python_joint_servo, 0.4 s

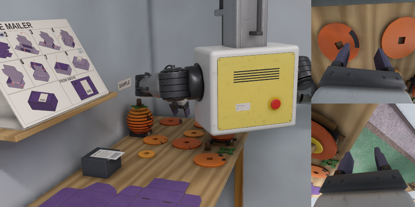R joints 49 51 -66 133 65 -100 65, 355 -204 73, 0 0 -100, 17 -99 0, 56. L joints 80 9 -95 51 90 -56 -7, 709 25 66, 26 -29 -92, -75 -67 0, 65. Torso joints 285. Base. Camera -1103 532 592, 95 -19 -24, -21 -98 -5
right.servo_j([0.856, 0.894, -1.150, 2.330, 1.142, -1.741, 1.137])
right.gripper.move(0.056)
left.servo_j([1.395, 0.165, -1.667, 0.887, 1.564, -0.973, -0.124])
left.gripper.move(0.065)
torso.move(0.285)
base.move(0.000, 0.000, 0.000)

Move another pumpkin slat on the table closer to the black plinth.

right.servo_j([0.854, 0.893, -1.151, 2.331, 1.141, -1.740, 1.138])
left.servo_j([1.408, 0.100, -1.746, 0.728, 1.441, -0.856, 0.359])
